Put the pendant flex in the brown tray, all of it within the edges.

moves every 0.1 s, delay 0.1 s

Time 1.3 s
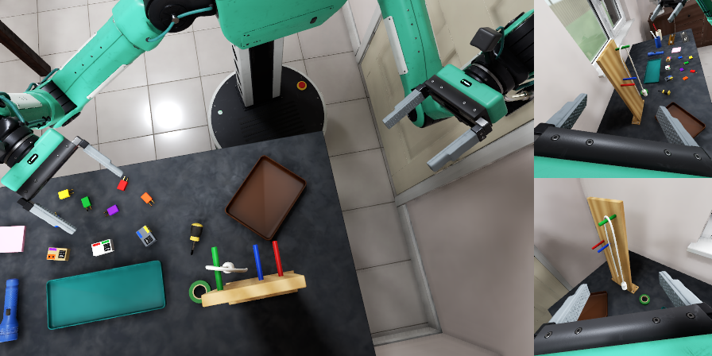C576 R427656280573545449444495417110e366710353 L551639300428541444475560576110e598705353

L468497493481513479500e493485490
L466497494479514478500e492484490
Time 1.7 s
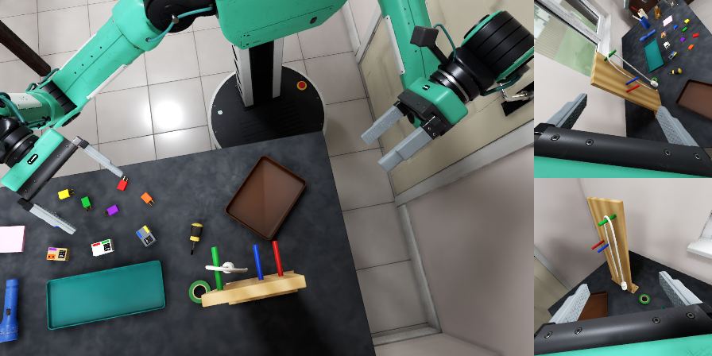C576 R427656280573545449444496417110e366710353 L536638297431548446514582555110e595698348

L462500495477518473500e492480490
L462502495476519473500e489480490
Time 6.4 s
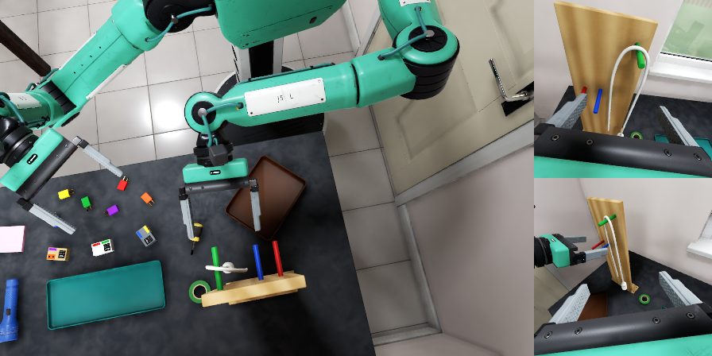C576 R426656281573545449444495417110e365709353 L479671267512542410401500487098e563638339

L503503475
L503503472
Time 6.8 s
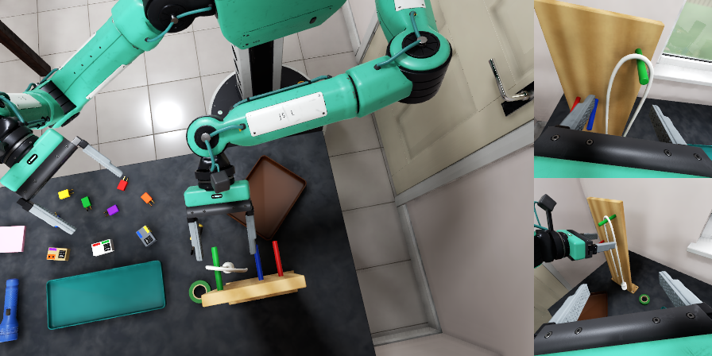C576 R426656280573545449444495417110e365709353 L480672256512543410401500487086e561642339

L503501484
L502499492
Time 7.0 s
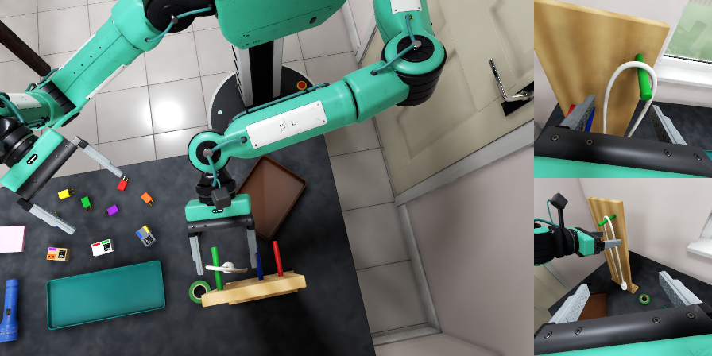C576 R426656280573545449444496417110e365709353 L481673251512543410401500487086e560643338

L501499499
hold
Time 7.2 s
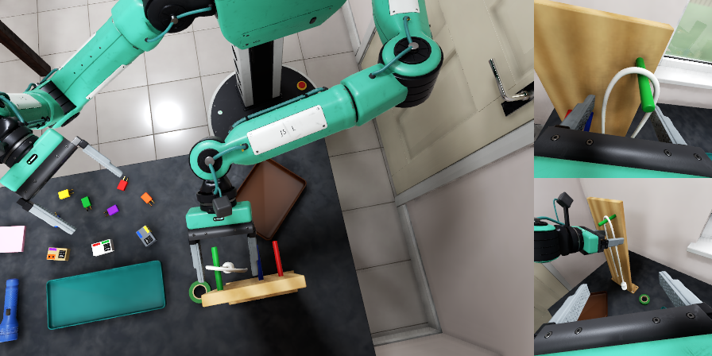C576 R426656280573545449444496417110e365709353 L481673249512543410401500487086e559643338

L501499502500500500460
L501498502500500500460
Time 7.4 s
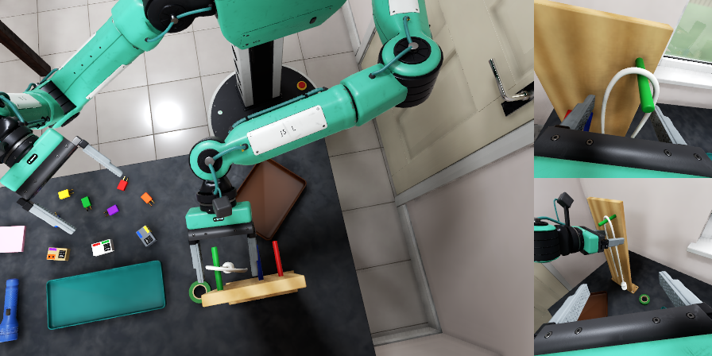C576 R426656281573545449444495417110e365709353 L481673249511542410401500487086e560643338

L501498502500500500460
L501498502500500500460
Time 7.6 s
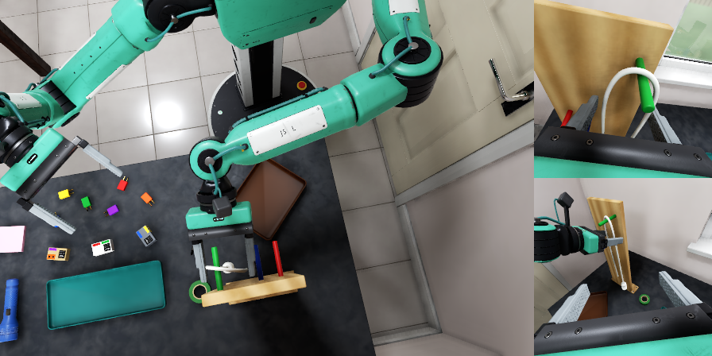C576 R426656280573545449444495417110e365709353 L481673249511543410401500487054e560643338

L501499501500500500490
L501499501499500500490
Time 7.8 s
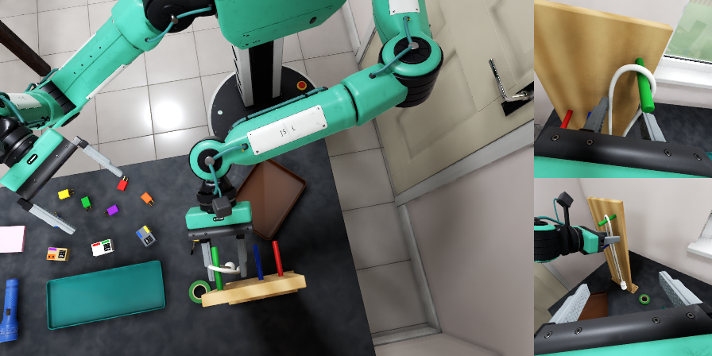C576 R426656280573545449444496417110e365709353 L481673249511543410401500487033e560643338

L501499502499500500490
L501499502500500500490
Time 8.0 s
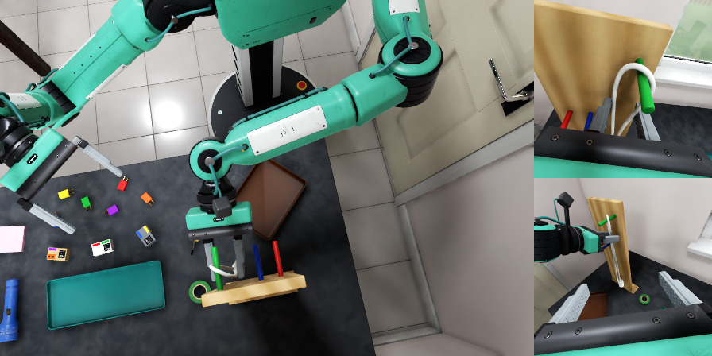C576 R426656280573545449444496417110e365709353 L481673249511542410401500488027e560643338

L501498502500500500490
L500498502500500501490
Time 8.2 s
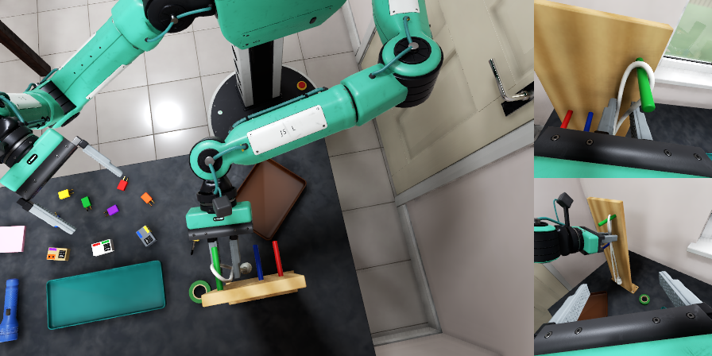C576 R426656280573545449444496417110e365709353 L481673249512542410401500487017e560643338

L500499502500500501492
L501499501500500500494
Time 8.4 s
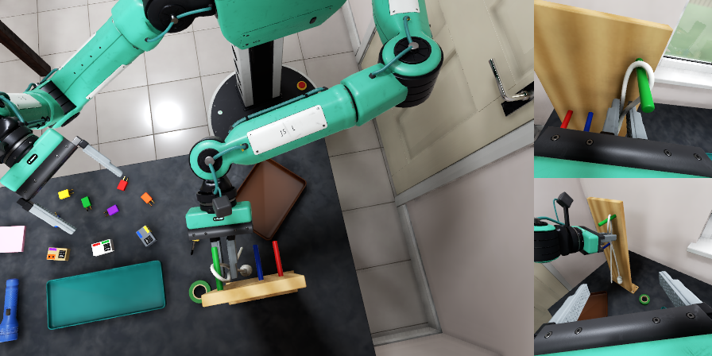C576 R426656280573545449444496417110e365709353 L481673249511542410401500487008e560643338

hold
hold
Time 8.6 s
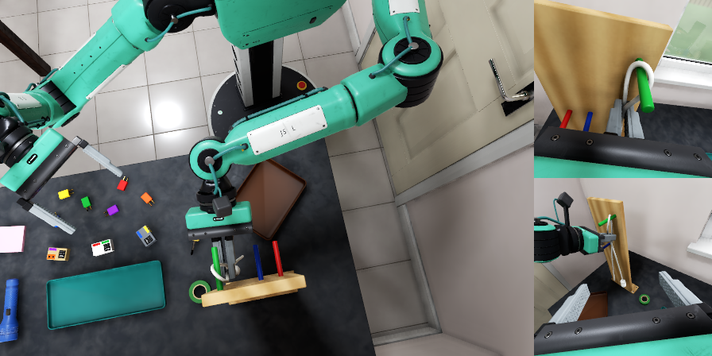C576 R426656280573545449444496417110e365709353 L481673249511542410401500487006e559643338

hold
hold
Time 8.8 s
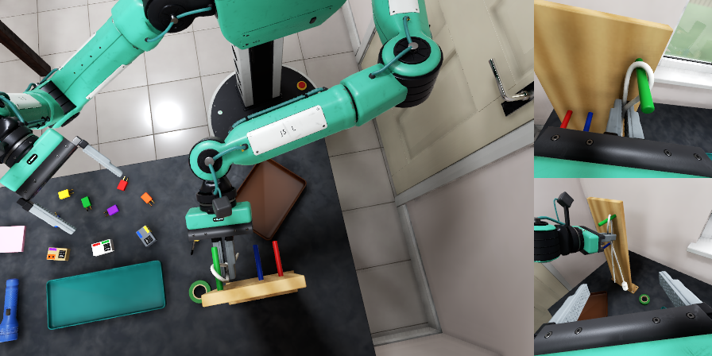C576 R426656280573545449444496417110e365709353 L481673249511542410401500487006e559643338

L501499502500500500490
hold
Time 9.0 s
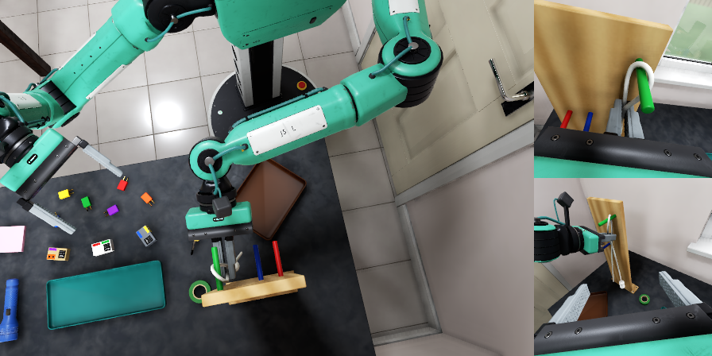C576 R426656280573545449444496417110e365709353 L481673249511542410401500487006e559643338

hold
hold
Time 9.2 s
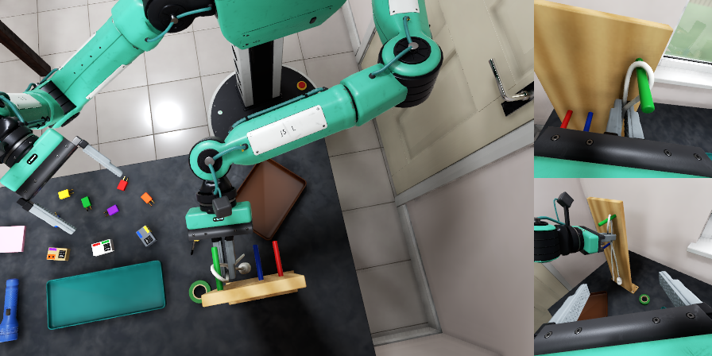C576 R426656280573545449444496417110e365709353 L481673249511542410401500487006e559643338

hold
L501498502
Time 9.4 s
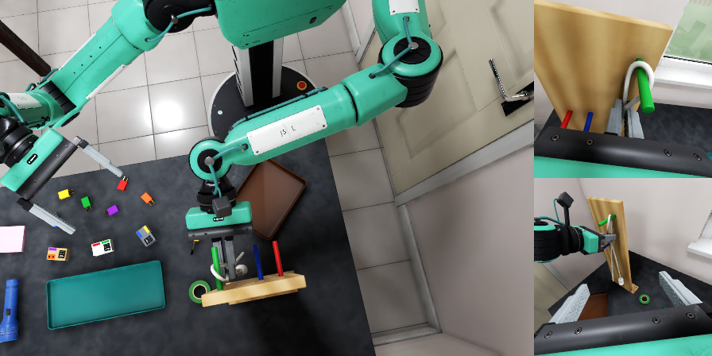C576 R426656280573545449444495417110e365709353 L481673249511542410401500487006e559643338

hold
hold
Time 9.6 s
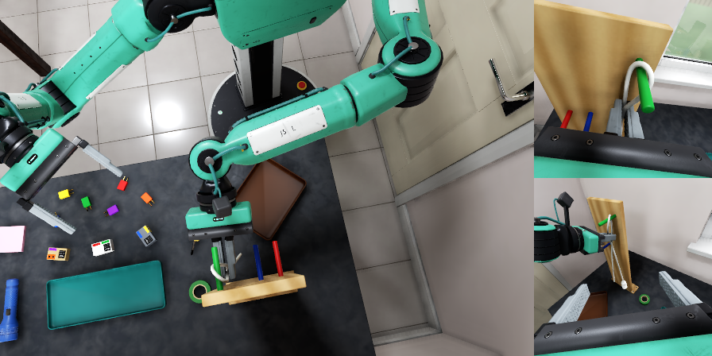C576 R426656280573545449444496417110e365709353 L481673249511543410401500487006e560643338

hold
L499495509
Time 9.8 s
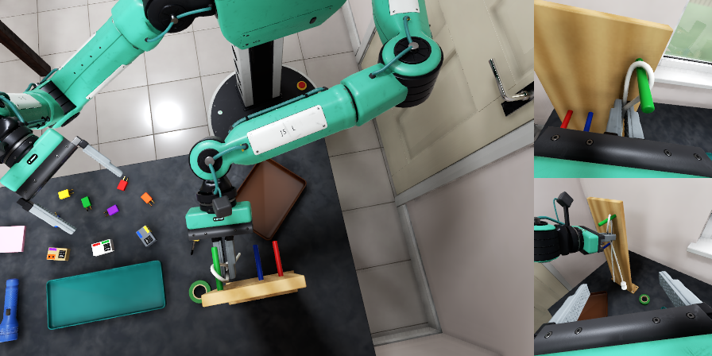C576 R426656280573545449444496417110e365709353 L481673249511543410401500487006e560643338

L498493516499501500500
L498495522
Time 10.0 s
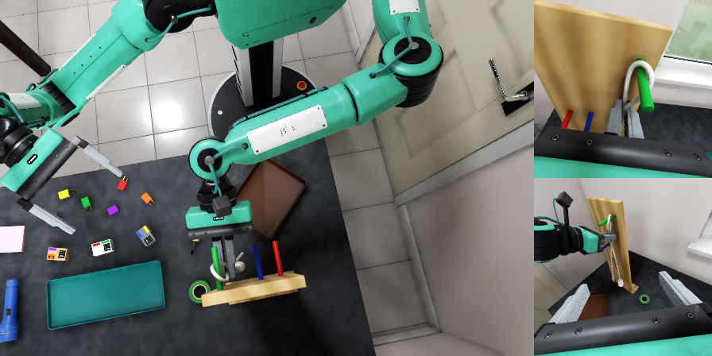C576 R426656280573545449444496417110e365709353 L480672251511542410401500488006e560642338

L498500524501502500500
L497503524503504500500
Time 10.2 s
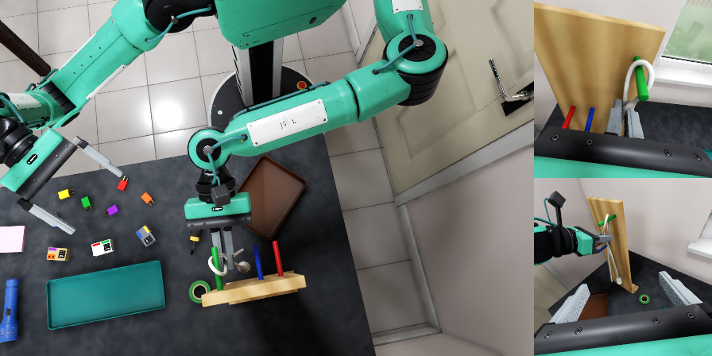C576 R426656280573545449445495417110e365709353 L480672256510542410401500489006e562641339

L498504523505506499500
L497506527506507498500
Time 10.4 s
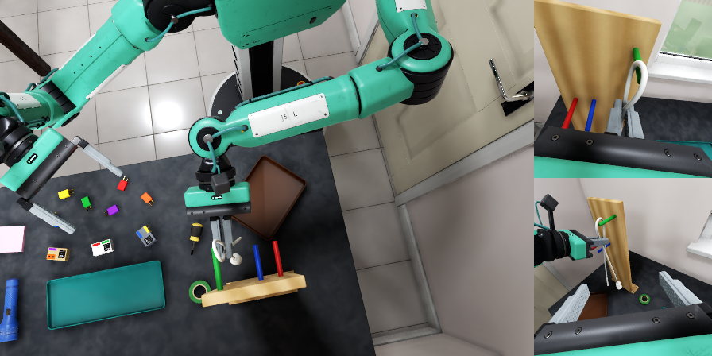C576 R426656280573545449445496417110e365709353 L479673261507544411400501492006e565641339

L497509532506508498500
L497512533507510498500
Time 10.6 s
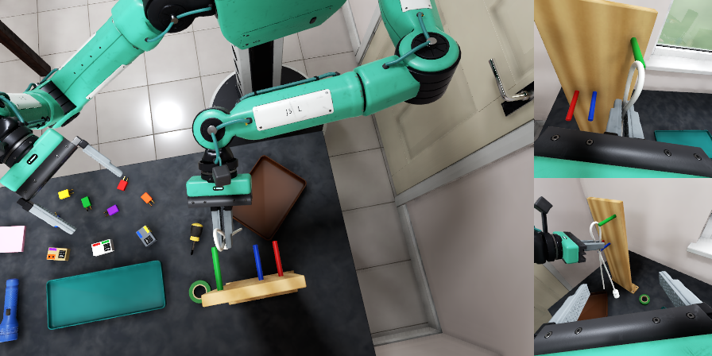C576 R427656280573545449445496417110e365709353 L478674266503548412400502498006e568641339

L498516532509511498500
L499519529510513497500
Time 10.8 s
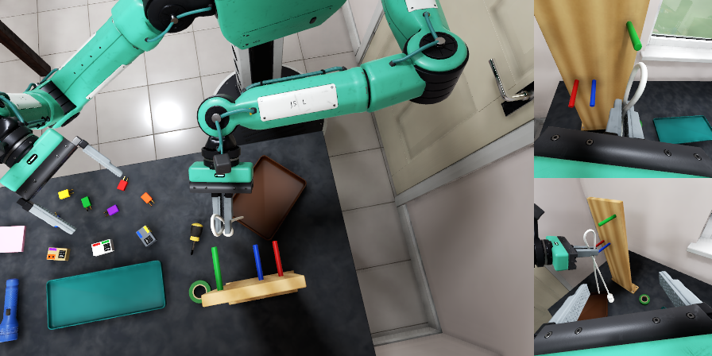C576 R426656281573545449445496417110e365709353 L477677273497553415400504506006e571642339

L499520526510514497500
L499517521509512497500
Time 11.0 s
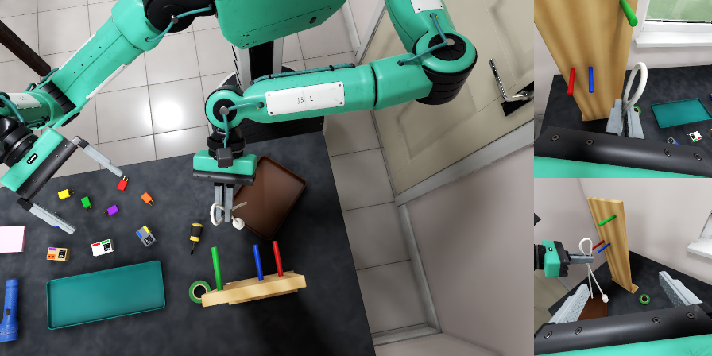C576 R426656280573545449445496417110e365709353 L477682279490559420401505516006e575643339

L500513517507509498500
L500511515506508498500
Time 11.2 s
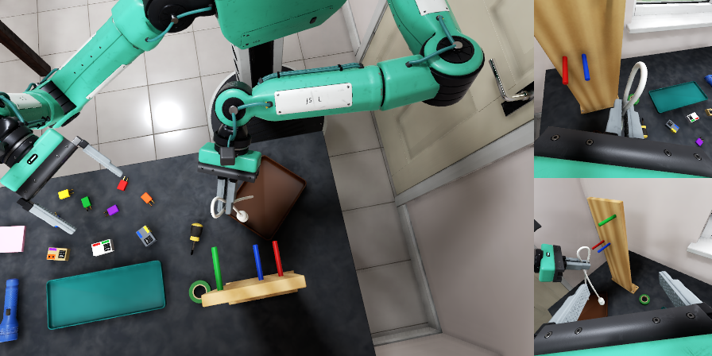C576 R427656280573545449445495417110e365709353 L477685283485564425403506525006e578644339

L500511514506508498500
L501509511505507499500
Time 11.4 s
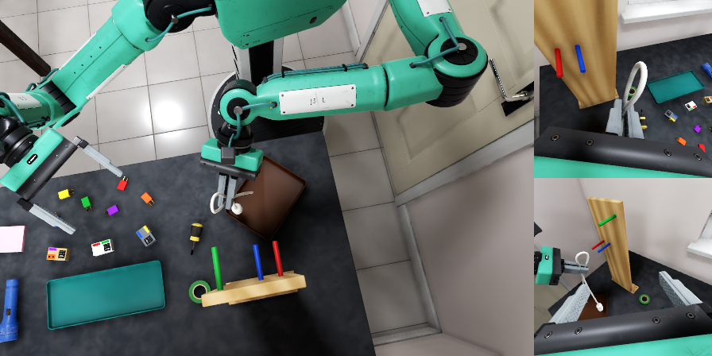C576 R426656280573545449445496417110e366709353 L476688286481567429405506531006e579645339

L501505508503504499500
L501502505502502500500
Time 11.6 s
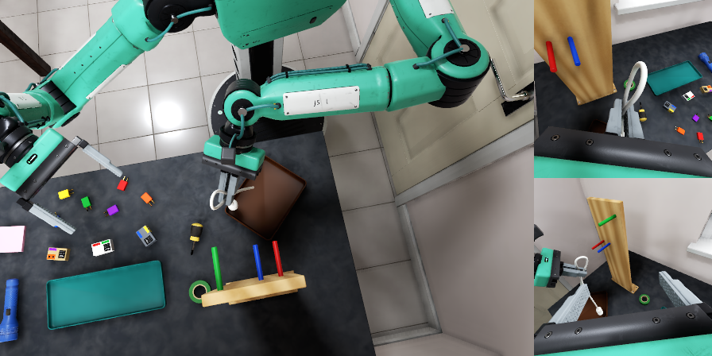C576 R426656280573545449444496417110e365709353 L476690288478570432406505535006e581646339

L500500503
hold
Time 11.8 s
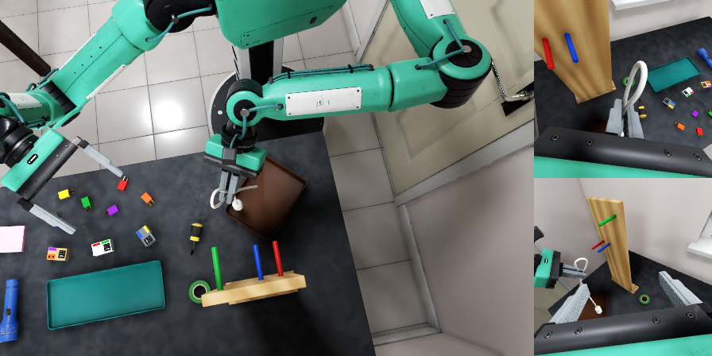C576 R427656280573545449444496417110e366709353 L476690288478571433407505536006e581646339

hold
hold
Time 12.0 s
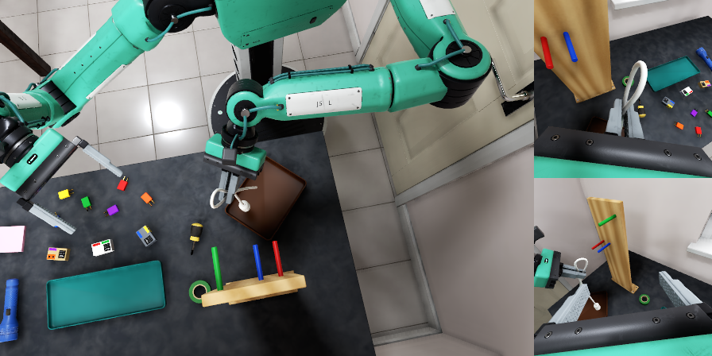C576 R426656280573545449444496417110e366709353 L476690288478571433407505536006e581646339

hold
hold
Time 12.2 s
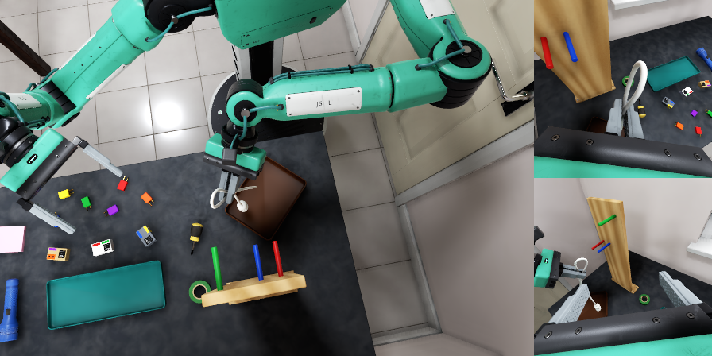C576 R426656280573545449444496417110e366709353 L476690288478571433407505536006e581646339

hold
hold
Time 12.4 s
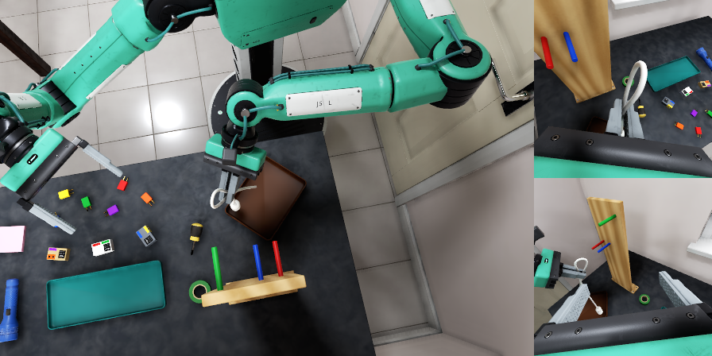C576 R427656280573545449444496417110e365709353 L476690288478571433407505536006e581646339

hold
hold
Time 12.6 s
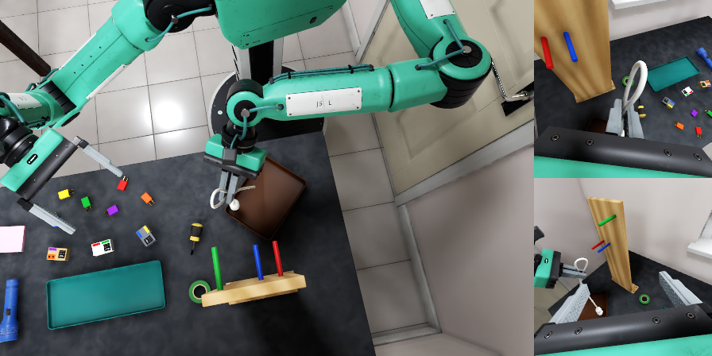C576 R426656280573545449444496417110e365709353 L476690288478571433407505536006e581646339

hold
hold
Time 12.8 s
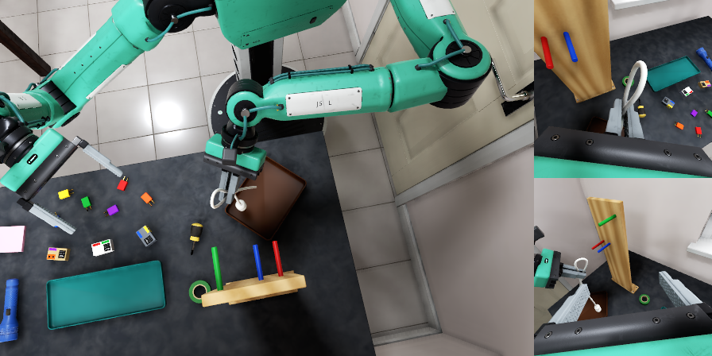C576 R426656280573545449444495417110e365709353 L476690288478571433407505536006e581646339

hold
hold
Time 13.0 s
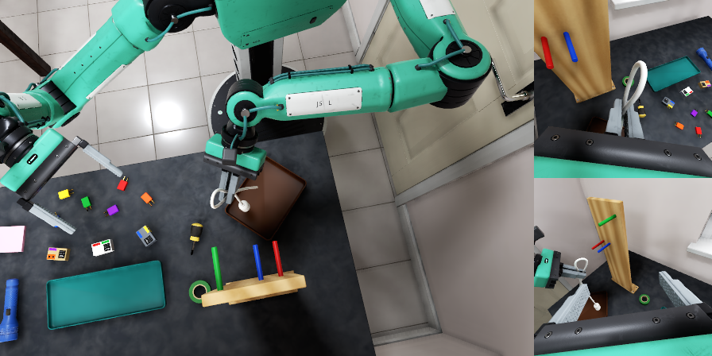C576 R426656280573545449444495417110e365709353 L476690288478571433407505536006e581646339

hold
hold
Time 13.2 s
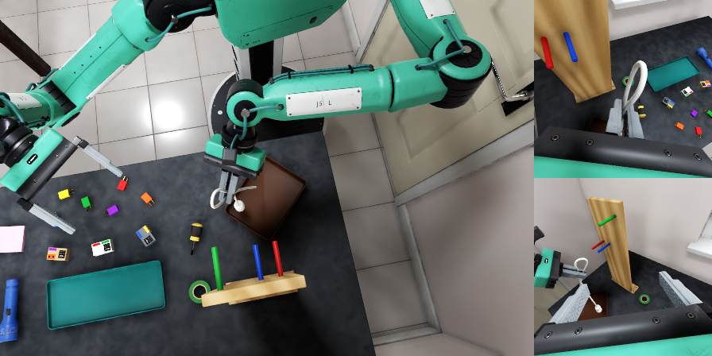C576 R426656280573545449444495417110e365709353 L476690288478571433407505536006e581646339

hold
hold
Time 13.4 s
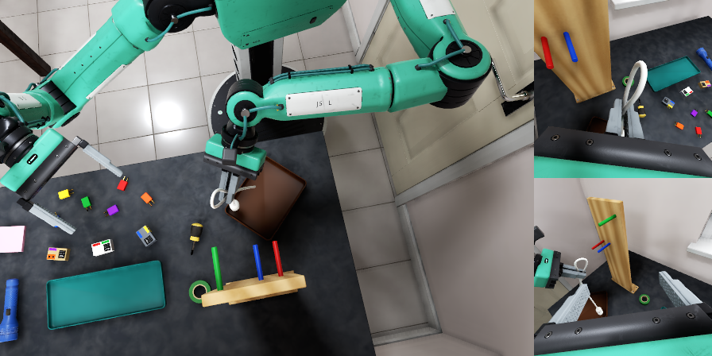C576 R426656280573545449444495417110e365709353 L476690288478571433407505536006e581646339

hold
hold
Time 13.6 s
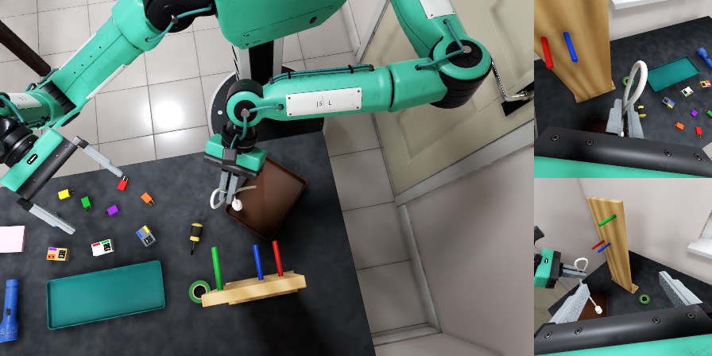C576 R426656280573545449444495417110e365709353 L476690288478571433407505536006e581646339

hold
hold
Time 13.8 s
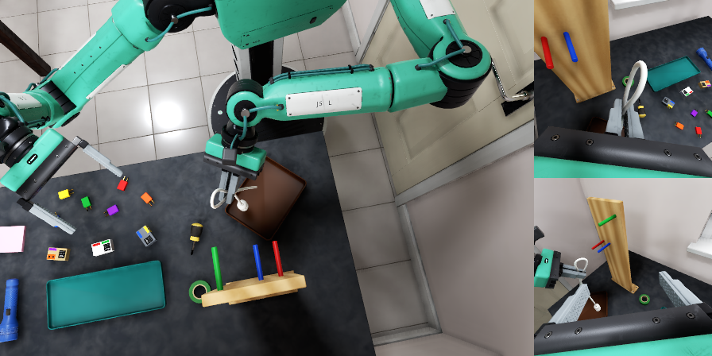C576 R426656280573545449444495417110e365709353 L476690288478571433407505536006e581646339

hold
hold
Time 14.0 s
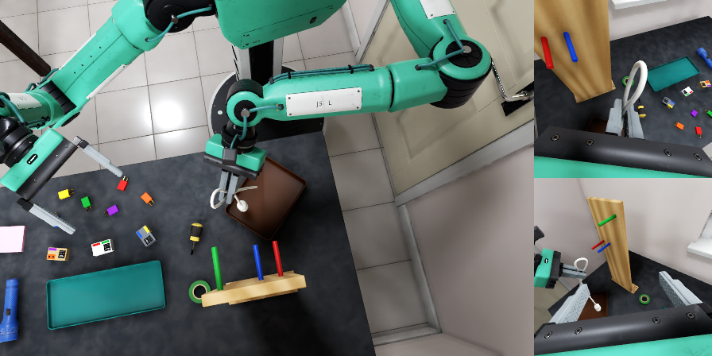C576 R426656280573545449444495417110e365709353 L476690288478571433407505536006e581646339

hold
hold
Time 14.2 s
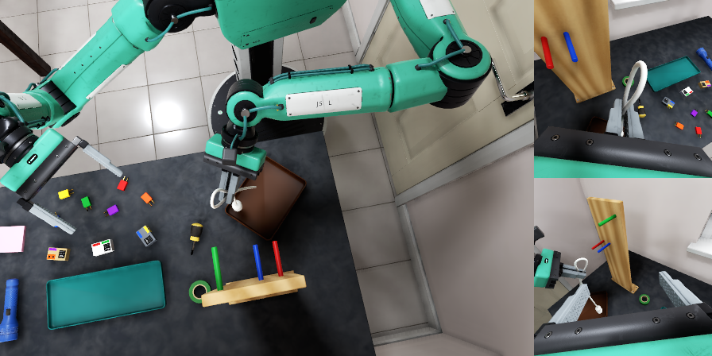C576 R426656280573545449444495417110e365709353 L476690288478571433407505536006e581646339

hold
hold
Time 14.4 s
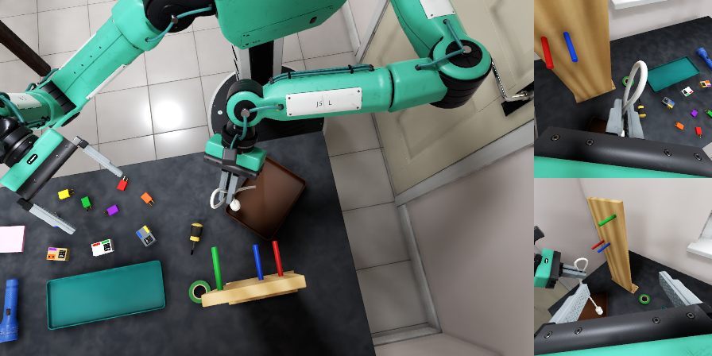C576 R426656280573545449444496417110e365709353 L476690288478571433407505536006e581646339

hold
hold
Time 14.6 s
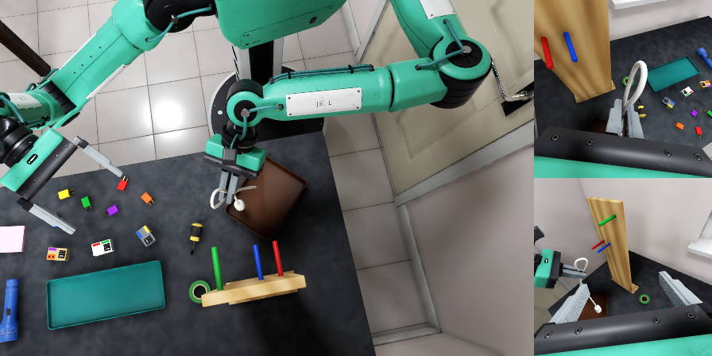C576 R426656280573545449444495417110e365709353 L476690288478571433407505536006e581646339

hold
hold
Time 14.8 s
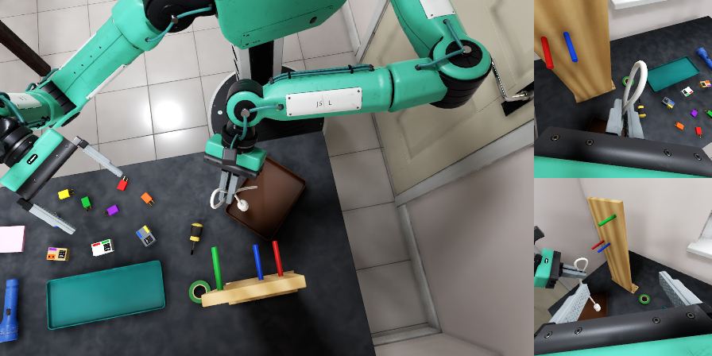C576 R426656280573545449444496417110e365709353 L476690288478571433407505536006e581646339

hold
hold
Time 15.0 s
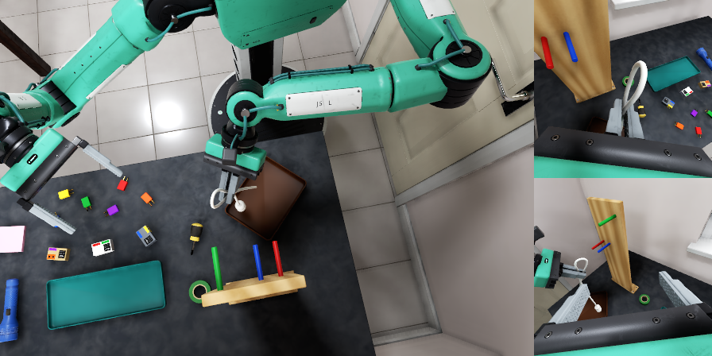C576 R426656280573545449444496417110e365709353 L476690288478571433407505536006e581646339

hold
hold
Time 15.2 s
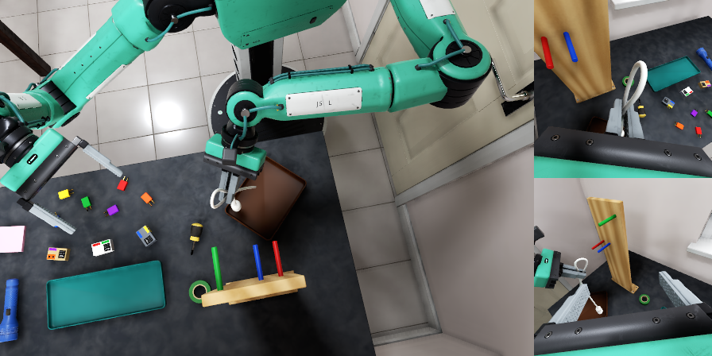C576 R426656280573545449444496417110e365709353 L476690288478571433407505536006e581646339

hold
hold
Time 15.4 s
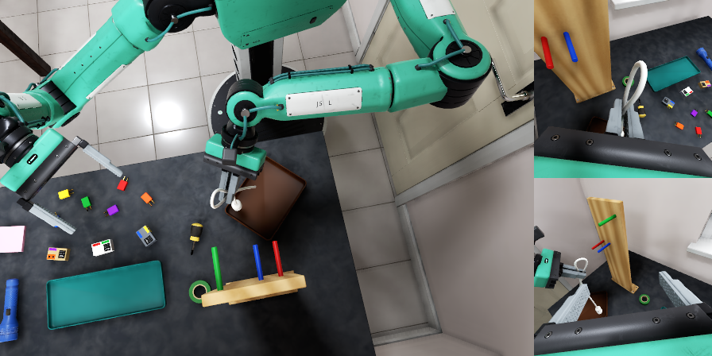C576 R426656280573545449444495417110e365709353 L476690288478571433407505536006e581646339

hold
hold
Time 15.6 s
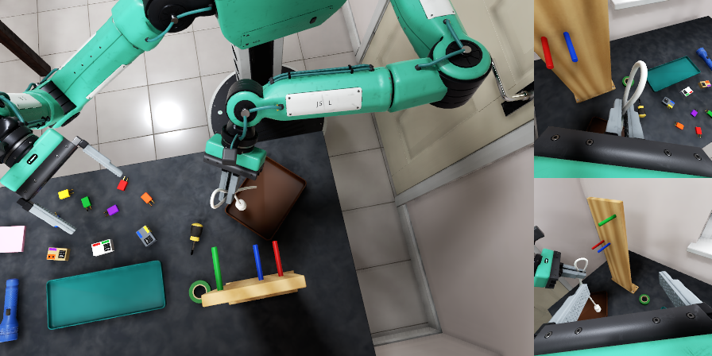C576 R426656280573545449444496417110e365709353 L476690288478571433407505536006e581646339

hold
hold
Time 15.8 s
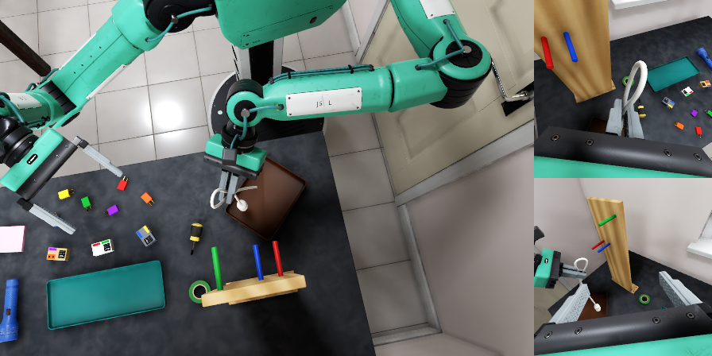C576 R426656280573545449444496417110e365709353 L476690288478571433407505536006e581646339

hold
hold
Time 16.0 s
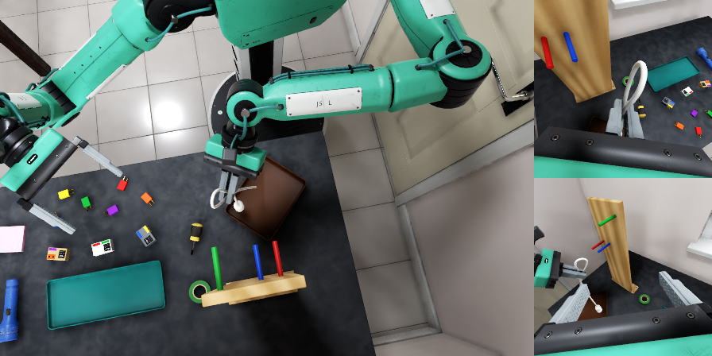C576 R426656280573545449444495417110e365709353 L476690288478571433407505536006e581646339

hold
hold
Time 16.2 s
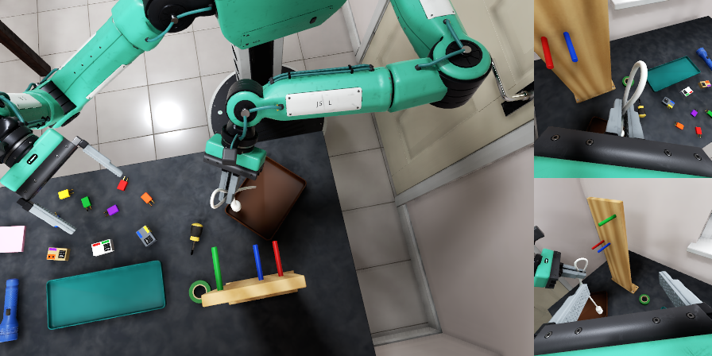C576 R426656280573545449444496417110e365709353 L476690288478571433407505536006e581646339

hold
hold
